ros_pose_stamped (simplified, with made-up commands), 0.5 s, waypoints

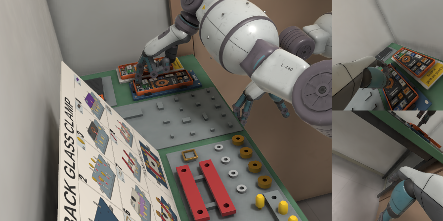R 351 -147 677, -9 -2 -100, 100 3 -9, 119, tips 21 -14 152, 30 130 154, 6 130 154. L 641 -87 879, 1 0 -100, -100 0 -1, 0, tips 45 -96 117, 41 -136 150, 7 -50 80. Base. Camera 585 902 1407, 6 -84 -54, -99 1 -11
right_pose: {position: {x: 0.3514, y: -0.1469, z: 0.6771}, orientation: {x: -0.694, y: -0.718, z: 0.039, w: 0.027}}
right_gripper: {position: 0.1190}
right_thumb: {thumb_x: 0.0213, thumb_y: -0.0137, thumb_z: 0.1519}
right_index: {index_x: 0.0299, index_y: 0.1296, index_z: 0.1536}
right_middle: {middle_x: 0.0058, middle_y: 0.1303, middle_z: 0.1545}
left_pose: {position: {x: 0.6411, y: -0.0870, z: 0.8792}, orientation: {x: -0.707, y: 0.708, z: -0.003, w: 0.002}}
left_gripper: {position: 0.0000}
left_thumb: {thumb_x: 0.0447, thumb_y: -0.0959, thumb_z: 0.1169}
left_index: {index_x: 0.0407, index_y: -0.1359, index_z: 0.1499}
left_middle: {middle_x: 0.0073, middle_y: -0.0502, middle_z: 0.0805}
base: {forward: 0.0000, left: 0.0000, turn_left: 0.000}

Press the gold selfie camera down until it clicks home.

right_pose: {position: {x: 0.3512, y: -0.1469, z: 0.6767}, orientation: {x: -0.694, y: -0.718, z: 0.039, w: 0.027}}
right_thumb: {thumb_x: 0.0212, thumb_y: -0.0135, thumb_z: 0.1519}
right_index: {index_x: 0.0300, index_y: 0.1295, index_z: 0.1536}
right_middle: {middle_x: 0.0057, middle_y: 0.1302, middle_z: 0.1545}
left_pose: {position: {x: 0.6325, y: -0.1041, z: 0.8647}, orientation: {x: -0.777, y: 0.630, z: -0.001, w: 0.001}}
left_thumb: {thumb_x: 0.0449, thumb_y: -0.0964, thumb_z: 0.1170}
left_index: {index_x: 0.0394, index_y: -0.1360, index_z: 0.1495}
left_middle: {middle_x: 0.0073, middle_y: -0.0502, middle_z: 0.0804}
base: {forward: -0.0001, left: 0.0001, turn_left: 0.000}
